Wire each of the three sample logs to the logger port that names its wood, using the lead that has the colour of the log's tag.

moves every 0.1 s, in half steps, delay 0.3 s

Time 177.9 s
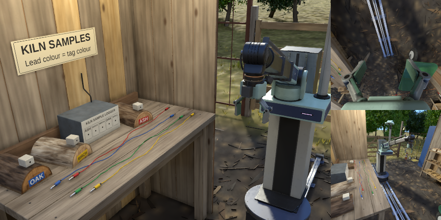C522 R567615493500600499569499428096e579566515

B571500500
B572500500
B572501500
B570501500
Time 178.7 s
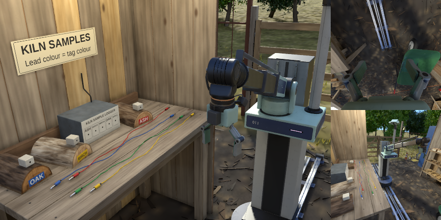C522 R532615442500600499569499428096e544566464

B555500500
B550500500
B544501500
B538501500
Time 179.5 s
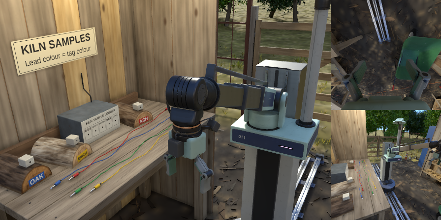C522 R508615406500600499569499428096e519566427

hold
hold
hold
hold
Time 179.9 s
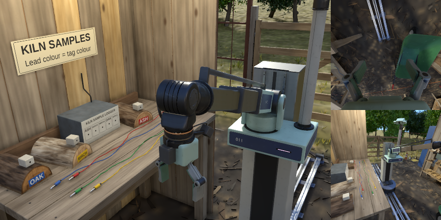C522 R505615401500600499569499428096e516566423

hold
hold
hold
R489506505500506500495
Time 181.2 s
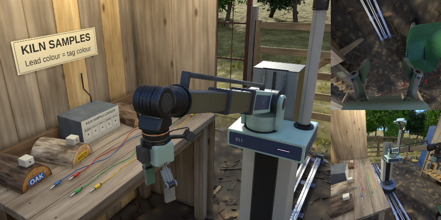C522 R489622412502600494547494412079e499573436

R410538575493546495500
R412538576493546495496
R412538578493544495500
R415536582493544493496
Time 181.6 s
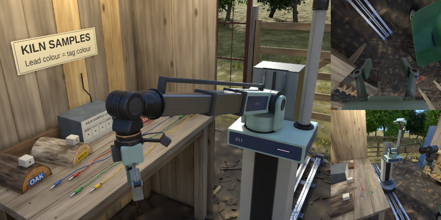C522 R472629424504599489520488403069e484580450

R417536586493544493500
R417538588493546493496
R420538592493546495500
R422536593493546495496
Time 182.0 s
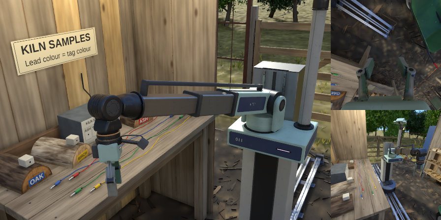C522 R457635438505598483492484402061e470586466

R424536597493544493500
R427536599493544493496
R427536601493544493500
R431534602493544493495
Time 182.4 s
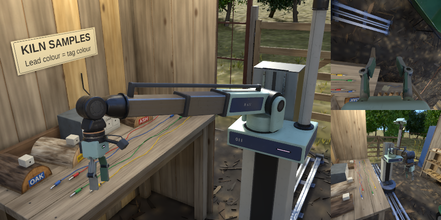C522 R442642454503597478464480409053e459593484

R434534606493544493500
R436536608493544493496
R440536611491544493500
R442536613491546493496
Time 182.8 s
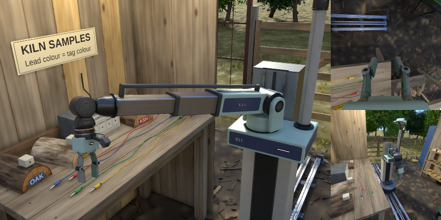C522 R430648473501596473440479423044e449599503

R445534615491546493500
R447536615491544493500
R451536616491544493500
R455534618491544493500
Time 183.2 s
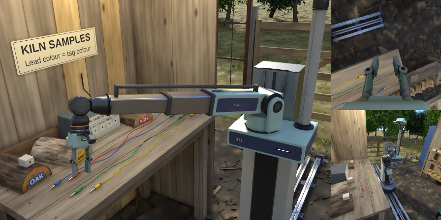C522 R419655493497595468420479444035e443606523

R459534619491544491500
R461536621491544491500
R463536621491544491500
R467536620489544493500
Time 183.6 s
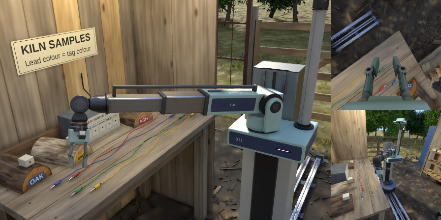C522 R410661513492593463407480469035e438612544

R471536620489544493500
R475538620489544491500
R477538619489544491500
R481538619489544491500
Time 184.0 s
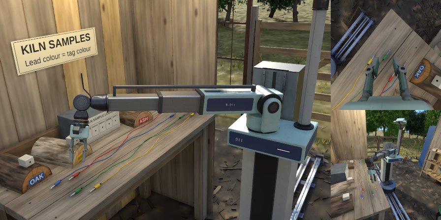C522 R404668535487591460401484497035e436619564

R483542615487544491500
R486542608487542491500
R487544594487538493500
R490546576489534493500
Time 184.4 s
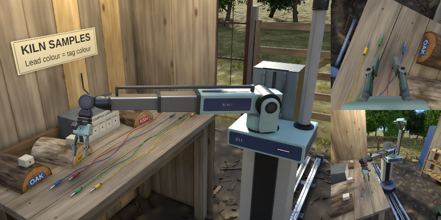C522 R400675557481589458404490525035e436626584

R489544548491526495500
R491540523494516497500
R493532505496508498500
R494522497
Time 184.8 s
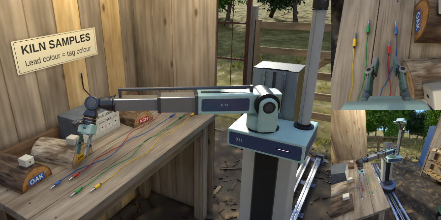C522 R398682573475586456412498547035e437634597

hold
hold
hold
hold
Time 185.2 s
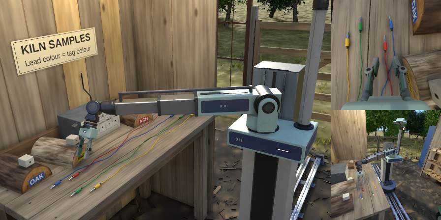C522 R396688574473585455414500551035e437639598

R495512489500500500495
R487524475
R482536464
R480542462502500500500
R480544466
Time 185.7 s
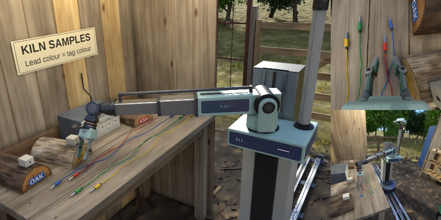C522 R396689573473585455414500551035e436640597

R482544470
R485542474
R488536479
R492528487
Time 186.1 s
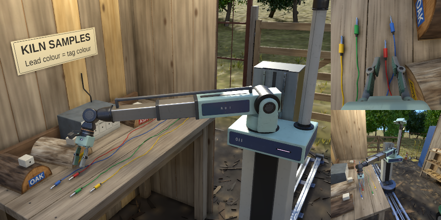C522 R392696566473586456414500551030e432647591

R495518493
R497510494
hold
hold
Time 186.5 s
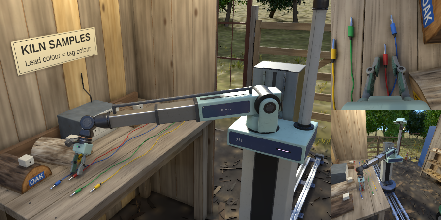C522 R390703563473586456414500551030e430652588

R500500500500500500469
hold
hold
hold
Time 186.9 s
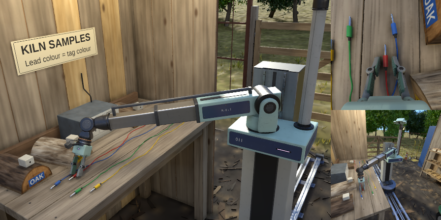C522 R390703562473586456414500551030e430652588

hold
hold
hold
hold
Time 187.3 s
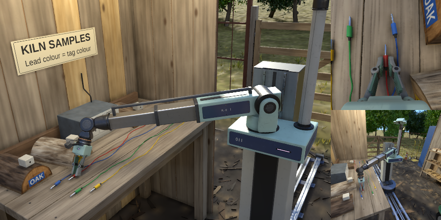C522 R390703562473586456414500551012e430652588

R500484500500506500500
R504468502500512500500
R511454511500522500500
R521452522500532500500
R528454537500540500500
R534458549500544500500
R535466558500546500500
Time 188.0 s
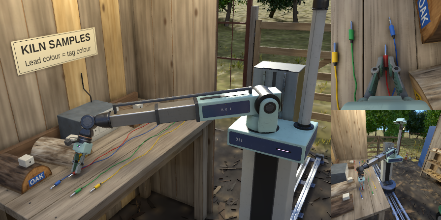C522 R391698563469586459419500559012e435646587

R533474565500548500500
R534478569500548500500
R534482571500548500500
R534486571500546500500
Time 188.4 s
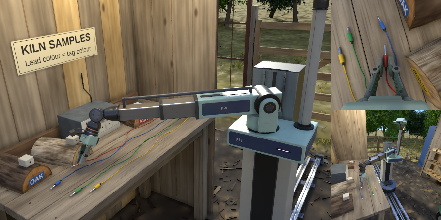C522 R397691572460586468438500578012e446640591

R532490573500546500500
R530494573502546500500
R530494573502548500500
R528496573502548500500
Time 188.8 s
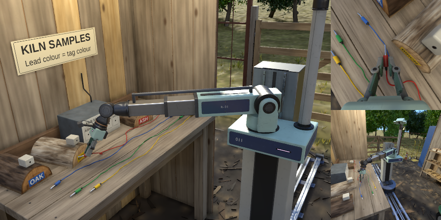C522 R403688585452586481463500593012e456638595

R527498575500548500500
R525502578500546500500
R523504578500546500500
R519506578502548500500
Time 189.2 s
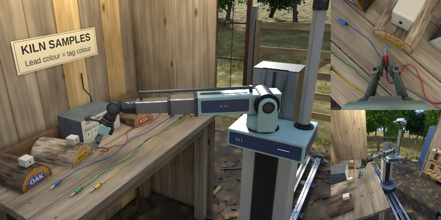C522 R408687598449586496492500600012e463637599

R513508579502548500500
R505510576502548500500
R496512569500546500500
R482512558500542500500
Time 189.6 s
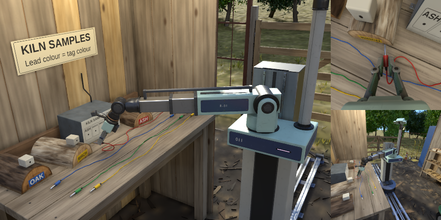C522 R412687612450586511521500598012e466638604

R473510549500536500500
R468506538500528500500
R467502528500520500500
R474500519502512500500
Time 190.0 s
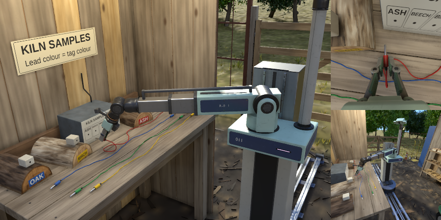C522 R411689624455586524547500588012e461640608

R481500514
R491500507
hold
R498500500
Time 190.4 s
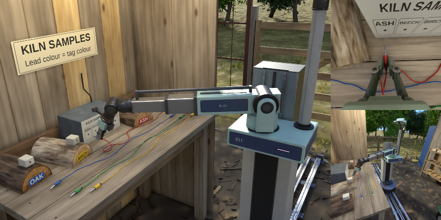C522 R406690629458586530557499582012e454640609

hold
hold
R491500505498500500500
R483500512
R476500517
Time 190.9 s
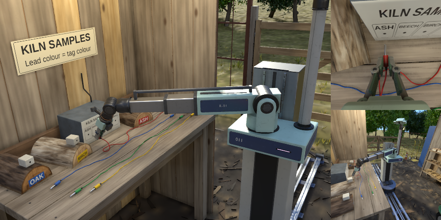C522 R405690629458586530557499582012e454640609

R476500517
R478500515500500502500
R479500512
R481500512
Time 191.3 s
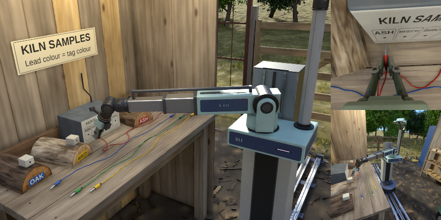C522 R401690632458586529557500582012e450640612

R479500512
R478500515
R474500517
R476500517
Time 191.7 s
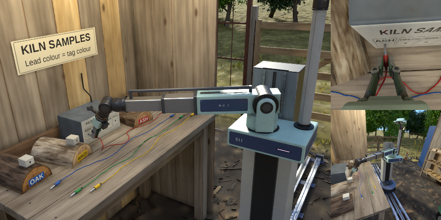C522 R398690634457586529557500582012e447640614

R478500515
R483500510
R485500510
hold
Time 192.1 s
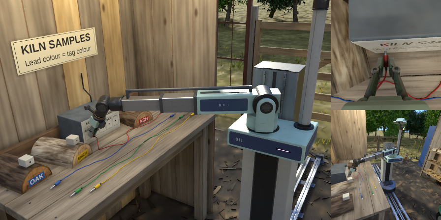C522 R394690636458586529557500582012e443640616

hold
hold
hold
R485500510
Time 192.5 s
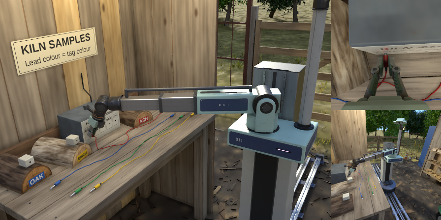C522 R394690637458586529557500582012e442640617

R479500512
R479500514
R483500510
hold
R487500508
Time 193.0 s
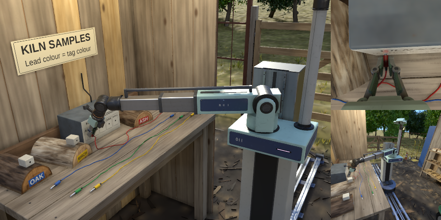C522 R392690638458586529557500582012e440640618

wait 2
R493500505
R496500502
R500500500
R502500498
hold
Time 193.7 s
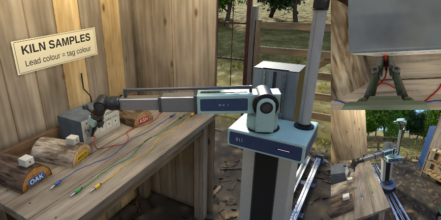C522 R392690638458586529557500582012e441640618

R502498500
hold
hold
R502498500500500500521
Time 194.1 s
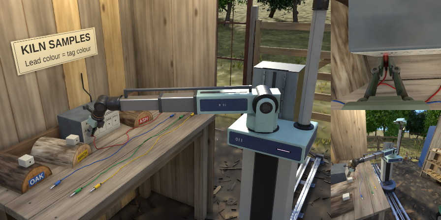C522 R392690638457586529557500582012e441640617

hold
hold
hold
hold
hold
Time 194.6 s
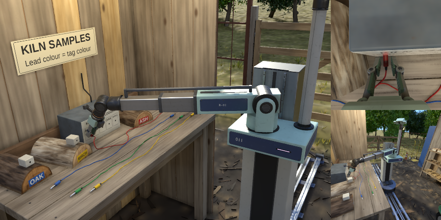C522 R393690638457586529557500582034e441640617

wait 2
R507486495
R517472492500502500500
R540458499500512500500
R562454517498524500500
R583458539498532500500
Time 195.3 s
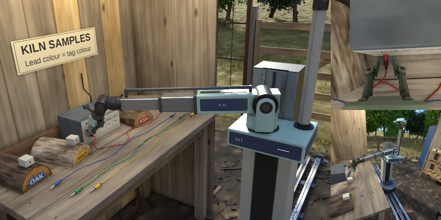C522 R394688637457585529557500582034e443638617

R595466558498538498500
R600478569500540498500
R601484575500540498500
R602488579500540500500
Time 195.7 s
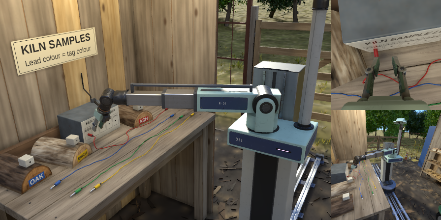C522 R407680643463586535570501571034e452632618

R602490579498540500500
R602492581498540500500
R602496579500540498500
R600498581500540498500
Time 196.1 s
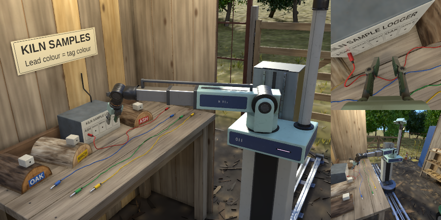C522 R425678656473586543586501551034e465629626

R600500581500542498500
R598500582500542498500
R598500582500540498500
R598502582498540500500
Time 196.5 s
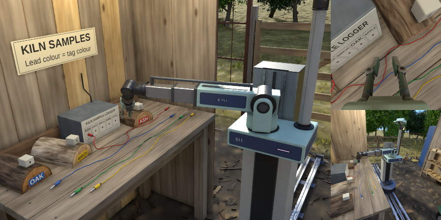C522 R443677671485587547596501529034e476629636

R598504583498540500500
R598506583500540498500
R598508583500540498500
R598510581500540498500
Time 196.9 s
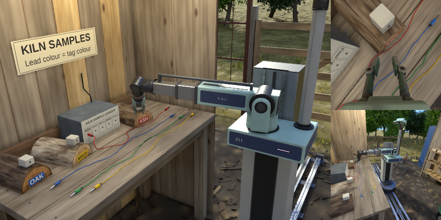C522 R461678685497587548600502504034e485629647

R596512582500540500500
R594514582500540498500
R592518582498540498500
R587522577498540498500
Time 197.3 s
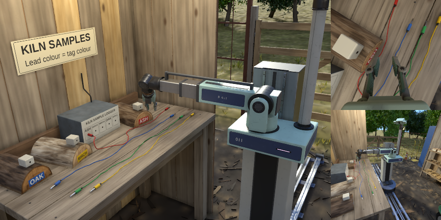C522 R478679700509588547598501479034e494630660

R576526570500540500500
R558528554500536500500
R541528538500530498500
R523524522500520498500
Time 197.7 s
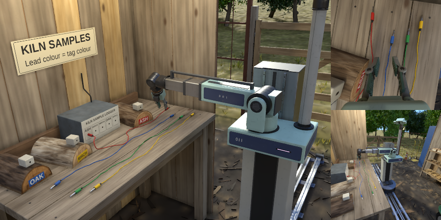C522 R494683714521588543590500456034e502633674

R512518513
R505510506500504500500
hold
R500502500
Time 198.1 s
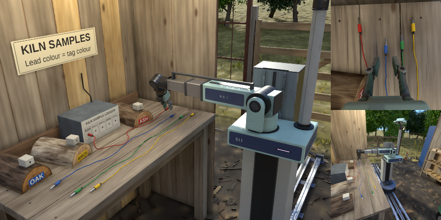C522 R499688719527588539582500443034e503637681

hold
hold
R505518507500502500500
R510538517
R515556526500504500500
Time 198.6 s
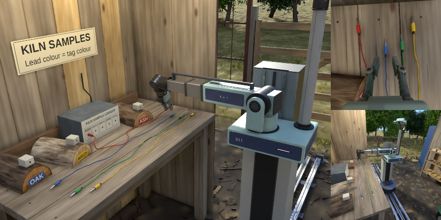C522 R500688720527588539582500443034e503637681

R516560530
R515556526
R512544521
R510530513
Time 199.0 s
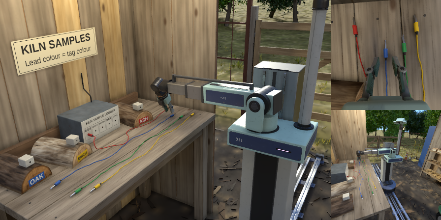C522 R502696724528588538581500441034e505644685

R507518507
R502510504
hold
hold
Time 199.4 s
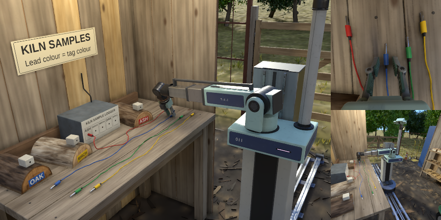C522 R504703727528588538581500441034e506650688

R500500500500500500466
hold
hold
hold
hold
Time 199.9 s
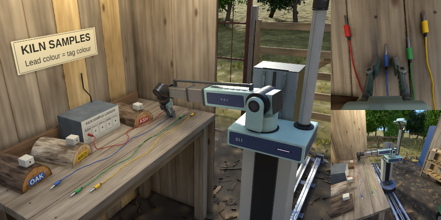C522 R504703727528588538581500441034e506650688

hold
hold
hold
R502484498500494500500
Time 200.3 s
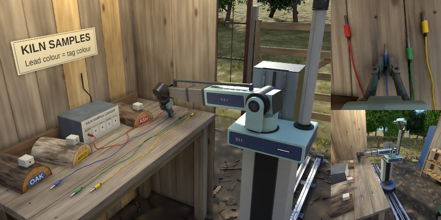C522 R504703727528588538581500441012e506650688

R499468494500488500500
R489452475500478500500
R475448457500468500500
R459452436500460500500
R445458424500456500500
R436468417500454500500
